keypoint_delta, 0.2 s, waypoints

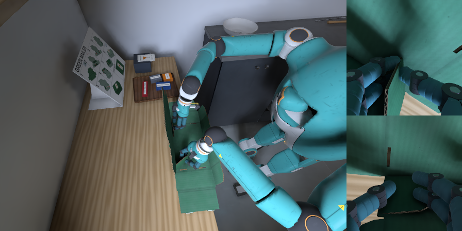R 9 653 445, -24 97 -9, 29 -2 -96, 20, tips 0 -19 145, 12 18 147, -12 18 147. L 55 685 268, -34 94 2, 58 23 -78, 0, tips 0 1 139, 12 -13 147, -12 -12 147. Base. Camera 1508, 0 80 60, 100 0 0

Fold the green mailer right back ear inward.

R518461547521505469527491463t500500501i500500500m500501501 L500505499500500500500500500t500491495i500520491m500518491 B501500500
